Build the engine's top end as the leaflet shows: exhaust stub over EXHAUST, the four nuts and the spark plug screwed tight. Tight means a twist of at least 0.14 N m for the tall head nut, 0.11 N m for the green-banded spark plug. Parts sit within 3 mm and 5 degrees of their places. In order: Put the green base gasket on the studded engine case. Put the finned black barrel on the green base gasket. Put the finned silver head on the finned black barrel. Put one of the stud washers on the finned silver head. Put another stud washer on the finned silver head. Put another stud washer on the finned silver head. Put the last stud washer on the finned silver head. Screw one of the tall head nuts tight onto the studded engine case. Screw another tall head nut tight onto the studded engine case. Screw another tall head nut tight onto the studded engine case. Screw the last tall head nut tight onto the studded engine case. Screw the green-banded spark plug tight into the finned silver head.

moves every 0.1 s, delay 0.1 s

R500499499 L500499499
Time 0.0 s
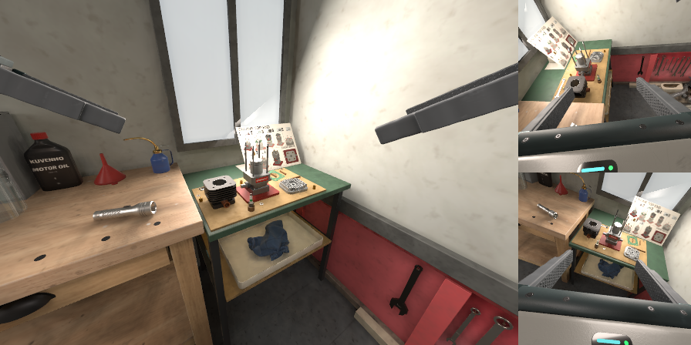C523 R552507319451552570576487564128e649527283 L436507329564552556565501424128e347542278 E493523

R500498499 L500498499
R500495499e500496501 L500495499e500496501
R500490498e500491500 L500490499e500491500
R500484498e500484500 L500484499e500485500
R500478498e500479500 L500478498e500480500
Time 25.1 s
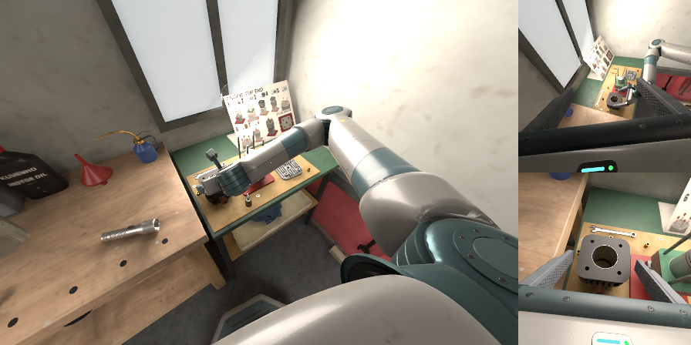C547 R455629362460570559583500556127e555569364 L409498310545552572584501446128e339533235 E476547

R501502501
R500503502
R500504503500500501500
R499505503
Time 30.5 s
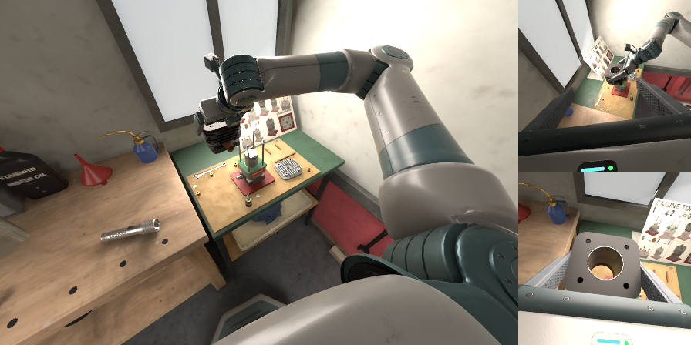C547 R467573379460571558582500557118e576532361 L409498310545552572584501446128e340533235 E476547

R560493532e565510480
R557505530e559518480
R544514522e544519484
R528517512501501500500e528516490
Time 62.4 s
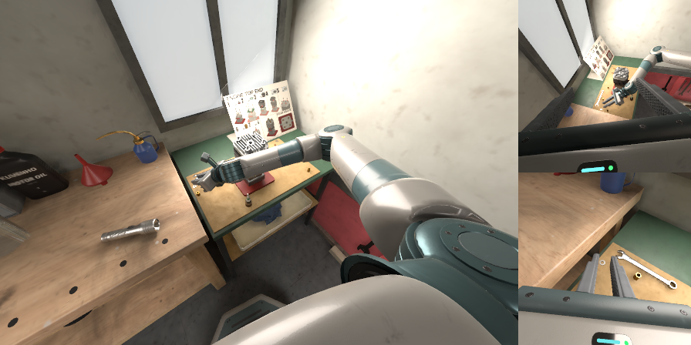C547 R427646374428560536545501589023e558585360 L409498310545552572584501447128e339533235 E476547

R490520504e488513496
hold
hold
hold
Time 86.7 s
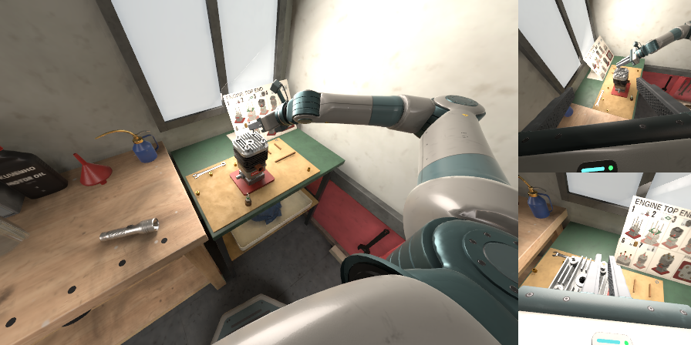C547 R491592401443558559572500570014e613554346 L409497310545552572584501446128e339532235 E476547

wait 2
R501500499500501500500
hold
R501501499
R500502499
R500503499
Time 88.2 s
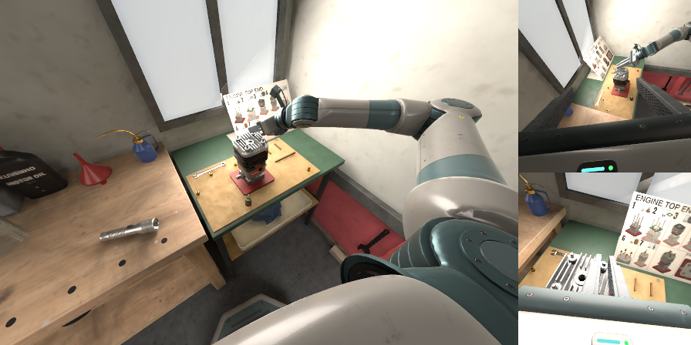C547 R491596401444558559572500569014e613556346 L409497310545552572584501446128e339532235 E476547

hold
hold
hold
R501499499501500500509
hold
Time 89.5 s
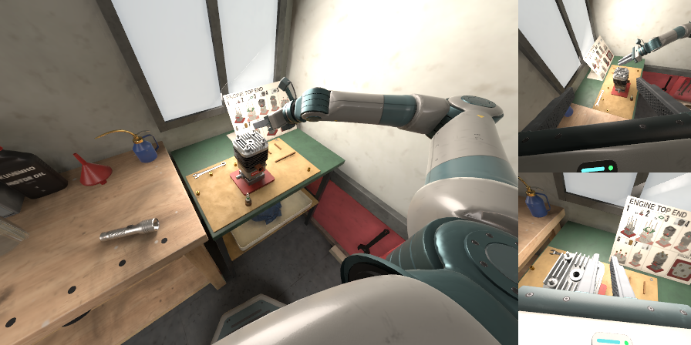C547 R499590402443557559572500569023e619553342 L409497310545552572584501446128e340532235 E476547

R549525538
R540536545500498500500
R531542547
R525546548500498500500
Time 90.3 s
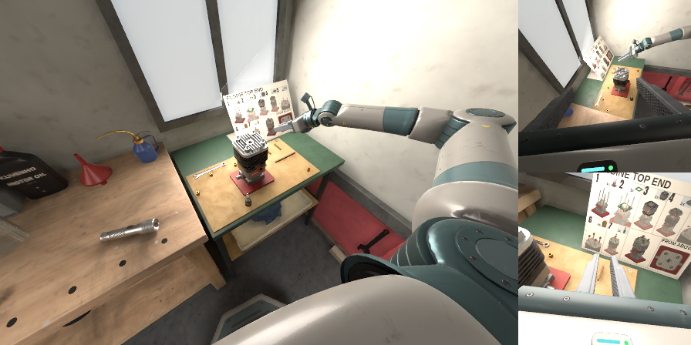C547 R521617432440558556568501573023e623558338 L409497310545552572584501447128e339532235 E476547

R515551549501499500500
R515551550
R513550549501499500500e463551517
R511550547e458559515
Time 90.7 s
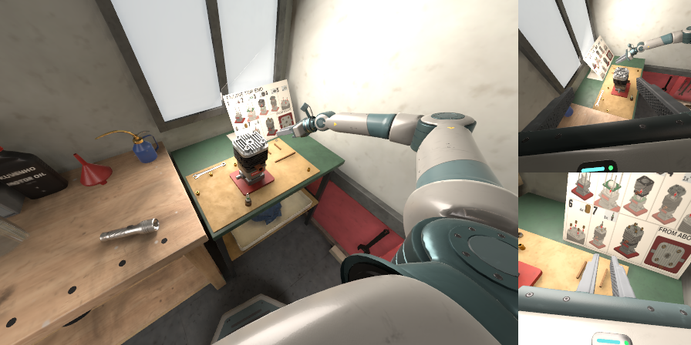C547 R526633448439557555567500574023e613567344 L409497310545553572584501447128e339532235 E476547

R506549541
R499545534
R495535523500500500500
R494521512
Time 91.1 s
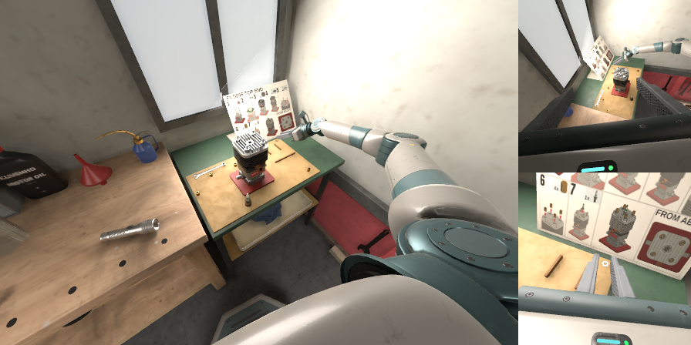C547 R527648461439557554566500575023e599584348 L409498310545553572584501447128e339532234 E476547

hold
hold
hold
hold
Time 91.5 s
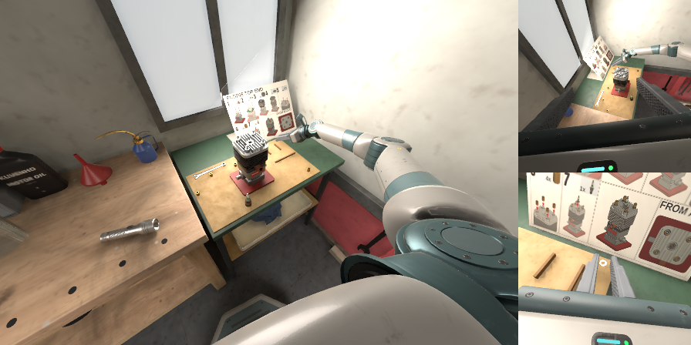C547 R527651462439557554567500575023e596586349 L409498310545552572584501446128e339532235 E476547

hold
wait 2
R499498498
hold
hold
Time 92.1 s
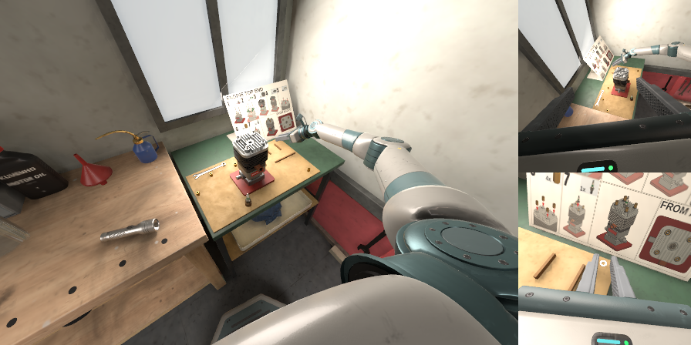C547 R526651462439557554567500575023e596586349 L409498310545552572584501446128e339532235 E476547

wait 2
R499500500
R498501501
R497503501
R497503502
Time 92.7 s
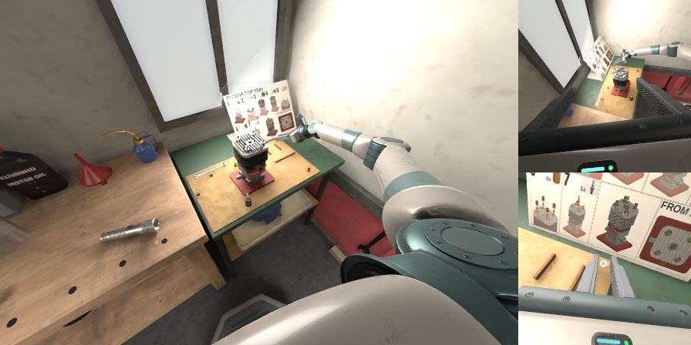C547 R526651463439557554567500575023e595586349 L409498310545552572584501446128e339532235 E476547

R497503502
R496503502501499500500
R496503502
R497503502
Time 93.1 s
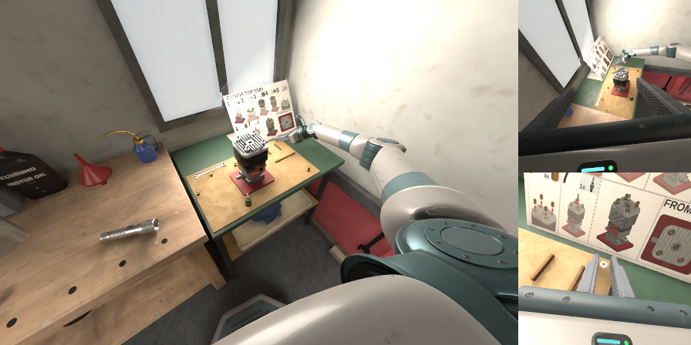C547 R525653464438557554566500575023e592588350 L409498310545553572584501446128e339532235 E476547

R498503500500500500500
R499502499
R500502499
R500502499
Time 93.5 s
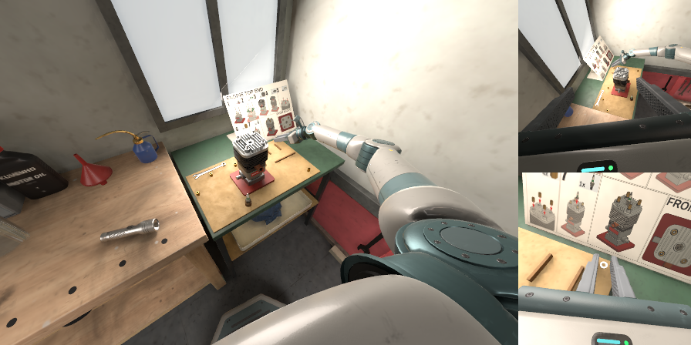C547 R524654464438557554566500575023e591589350 L409498310545552572584501446128e339532235 E476547

hold
R500499499
hold
hold
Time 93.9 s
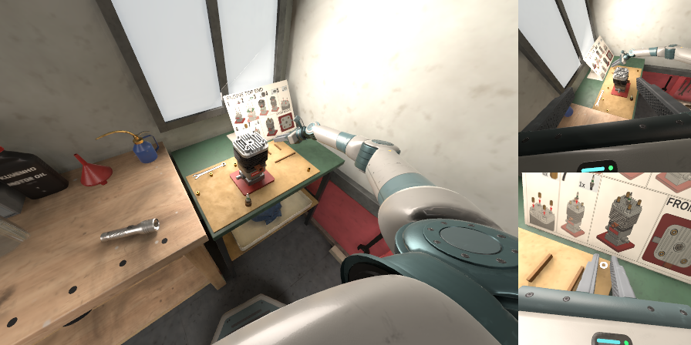C547 R524654464438557554566500575023e591589350 L409498310545552572584501446128e339532235 E476547

hold
hold
hold
R500499498500500500489
hold
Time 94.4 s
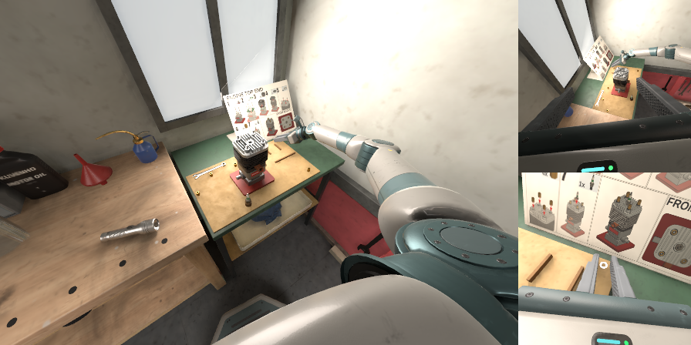C547 R524654464438557554566500575014e591589350 L409498310545552572584501446128e339532235 E476547

hold
hold
R500485497
R498469495
R494453486
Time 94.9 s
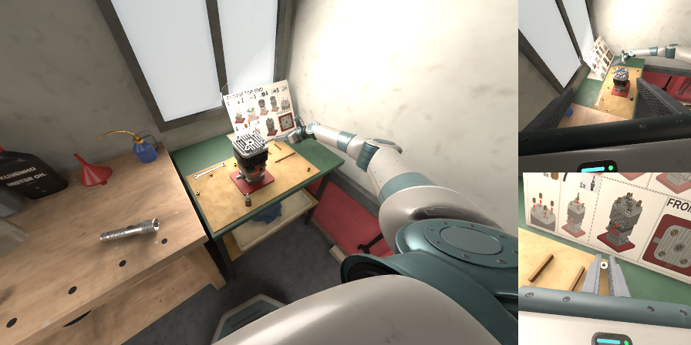C547 R524651464438557554566500575014e593586350 L409498310545553572584501446128e339532234 E476547

R489445475
R485442465
R483441459
R482442457
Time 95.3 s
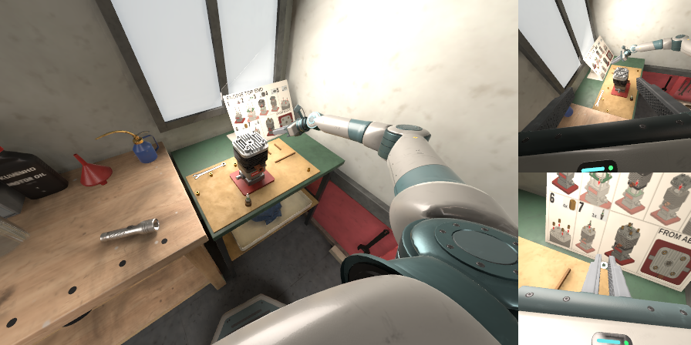C547 R520633455439557555566499575014e605571349 L409498310545552572584501446128e339532235 E476547

R482442456
R481442456
R481442456
R480444455
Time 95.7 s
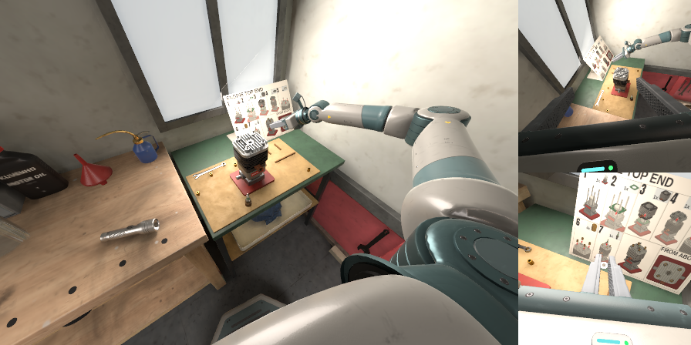C547 R514615441439557555566500575014e614558345 L409498310545552572584501446128e339532235 E476547

R480445454
R479448451e512481492
R478451449
R476455446
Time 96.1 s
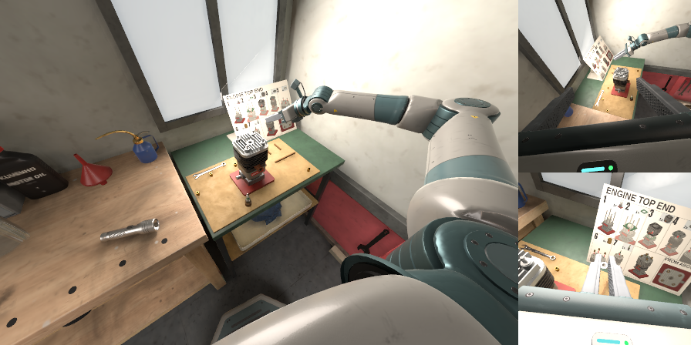C547 R508600428439557555566500575014e618554342 L409498310545552572584501446128e339532235 E476547

R475461443
R473469439
R473477437
R472485435
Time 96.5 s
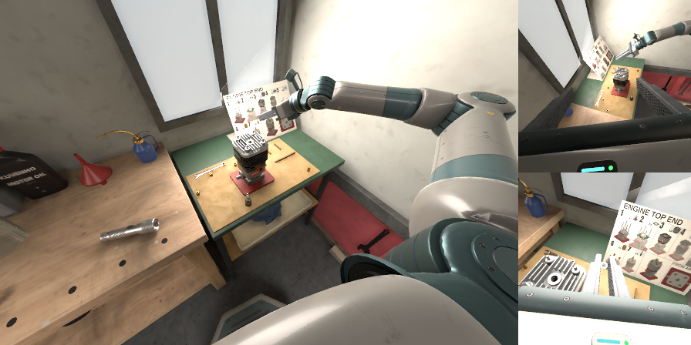C547 R499587407439557555566500575014e620550341 L409497310545552572584501446128e339532235 E476547

R471491434e487497510
R471497434e481499514
R472500436e479499516
R478509448
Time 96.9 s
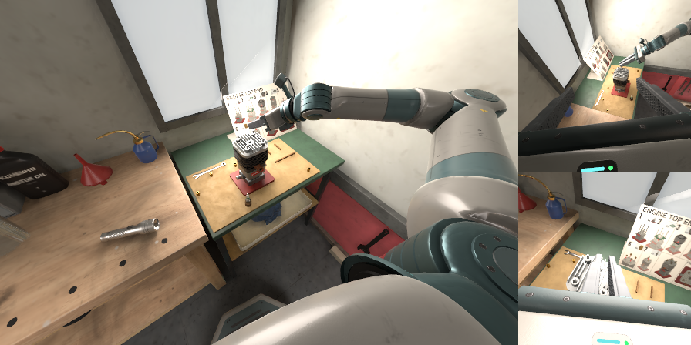C547 R491585389439557555566500575014e617549343 L409498310545552572584501446128e339532235 E476547

R485516463
R492515479
hold
hold
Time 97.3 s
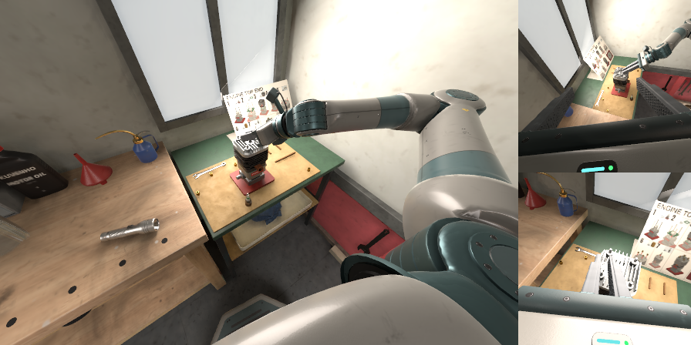C547 R486589377439557555566500575014e612551347 L409497310545553572584501446128e339532235 E476547

hold
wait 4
R501500500
hold
hold
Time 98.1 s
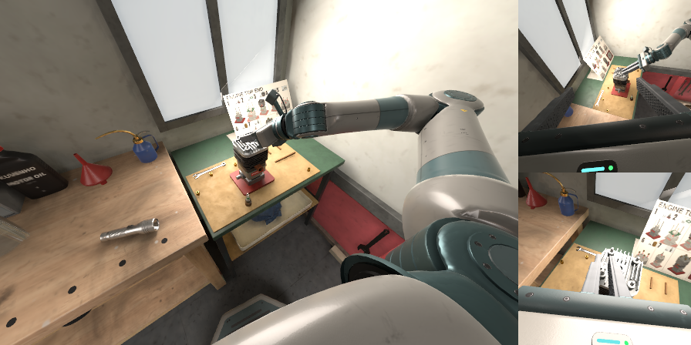C547 R485590377438557554566500575014e612552347 L409497310545552572584501446128e339532235 E476547

hold
R502503498
R503506497
R503507497
R503506498
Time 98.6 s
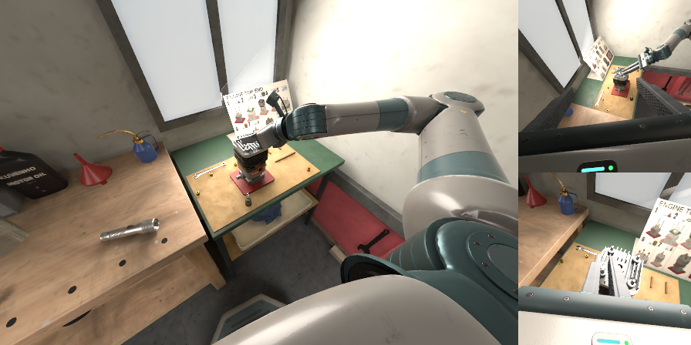C547 R486591377438557554566500575014e612553347 L409497310545552572584501446128e339532235 E476547

R502504499
R501502499
hold
hold
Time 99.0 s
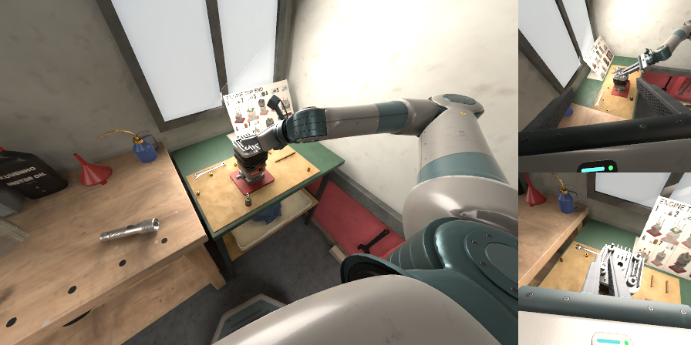C547 R486593377438557554566500575014e613553346 L409497310545552572584501446128e339532235 E476547

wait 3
R500500499
R500501499
R500502499
R500503499
R500503499
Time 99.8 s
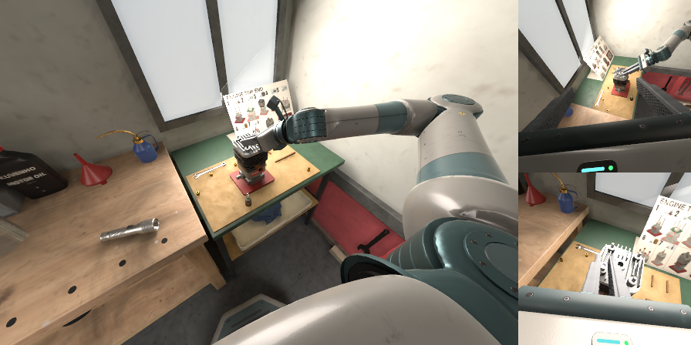C547 R486593377438557554566500575014e612554346 L409497310545552572584501446128e339532235 E476547

R501503499
R501504499
R501504499
R500505499
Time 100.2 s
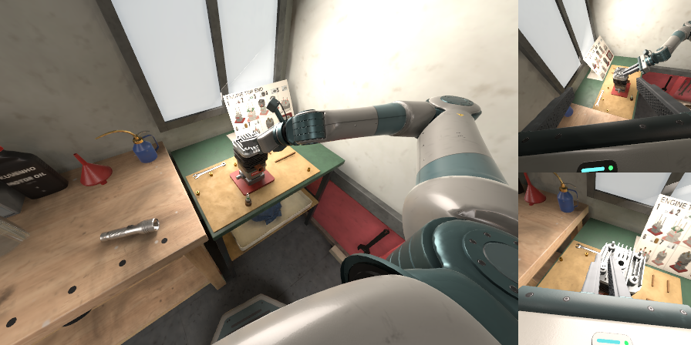C547 R486595377438557554566500575014e613555346 L409497310545552572584501446128e339532235 E476547

R500505499
R500505499
hold
hold
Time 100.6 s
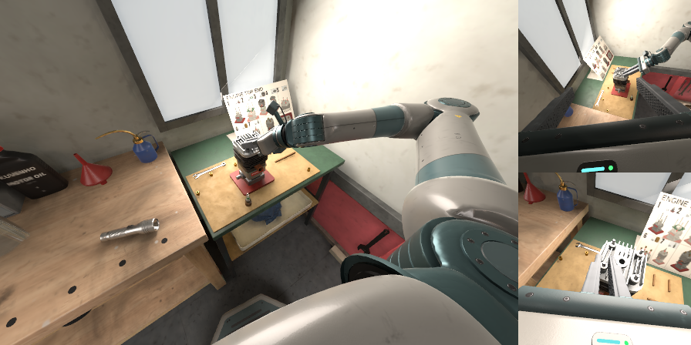C547 R486597377438557554566500575014e612556346 L409497310545552572584501446128e339532235 E476547

hold
hold
R501499499500500500509
hold
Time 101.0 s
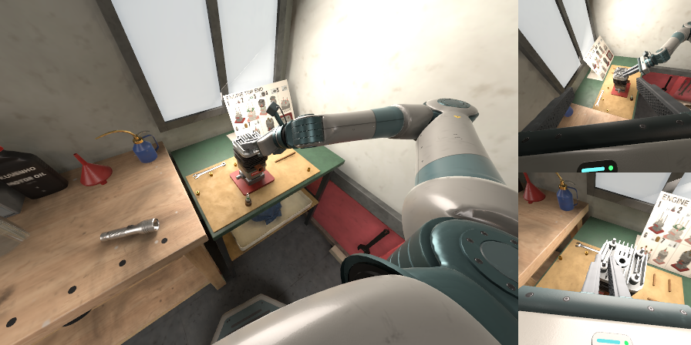C547 R486597377438557554566500575017e612556346 L409497310545552572584501446128e339532235 E476547

hold
hold
R502491498500500499500
R506479496499499498500
R515474492497497495500e511476493 Le500501502
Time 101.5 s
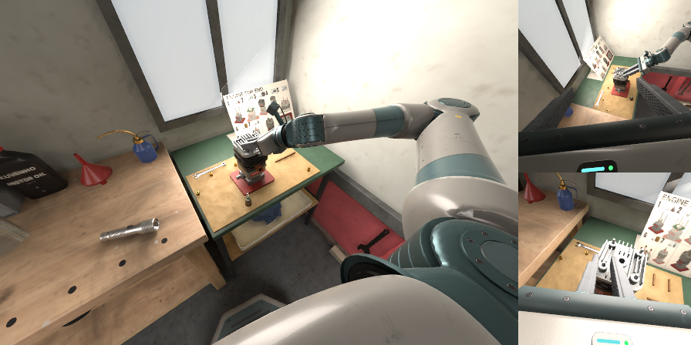C547 R487595376439558554566500575023e613555346 L409497310545552572584501446128e339532235 E476547

R528481488493495490500e520472485
R539492485490492486500e525474480
R545501485488490483500
R548508488488489482500
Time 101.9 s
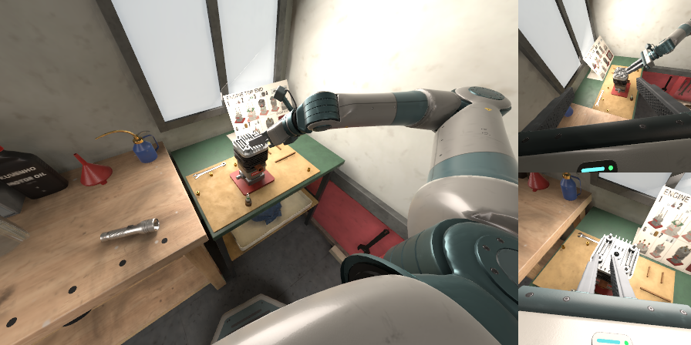C547 R497591373444570544560498580023e620547340 L409497310545552572584501446128e339532235 E476547

R549516494488488481500
R550524502489486481500
R551531509491485482500
R552537515492484482500
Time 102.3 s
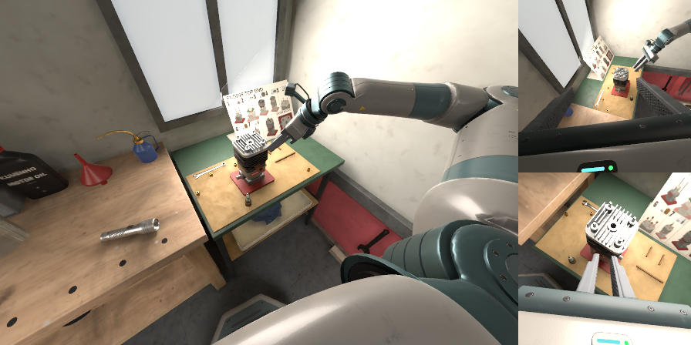C547 R513598373455585527547497588023e626546335 L409498310545552572584501446128e339532235 E476547

R553541520494484482500
R552544524494484482500e499505501
R550546527495484483500e495504505
R549547529496484484500
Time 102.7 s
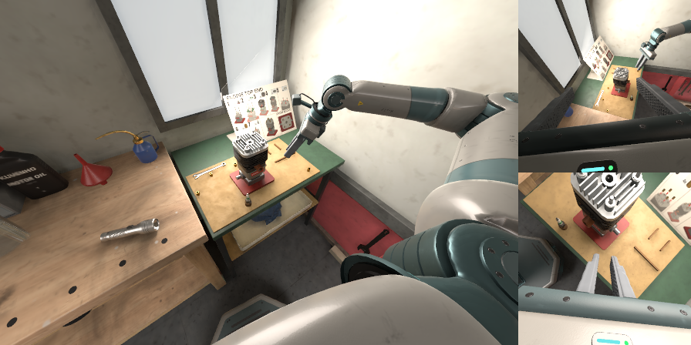C547 R530612381469594514530496595023e628548333 L409498310545552572584501446128e339532235 E476547

R548547529497484484500
R549547530497484484500
R548547530497484484500
R547547530497485485500
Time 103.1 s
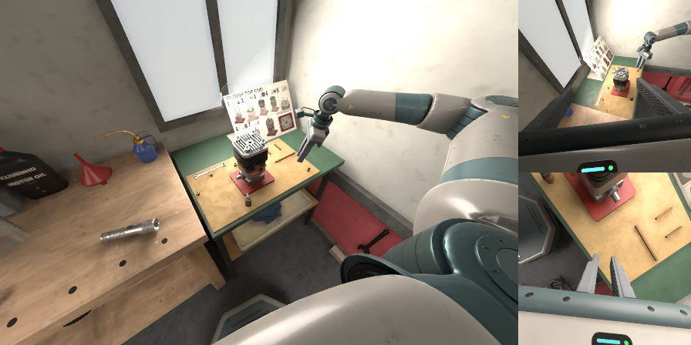C547 R546628390484599505511497599023e625551336 L409498310545552572584501447128e339532235 E476547

R544547529498485486500
R538546525498488488500e481511516
R528544518499491490500e483509514
R518535511500494493500
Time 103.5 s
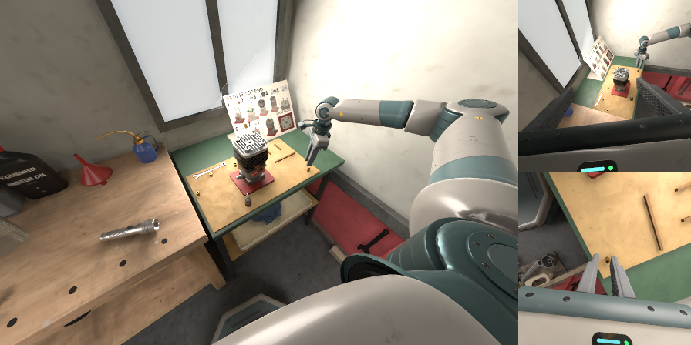C547 R559644399497600499496500600023e619554341 L409498310545553572584501447128e339533235 E476547

R509521506
hold
R501502500
R500500499
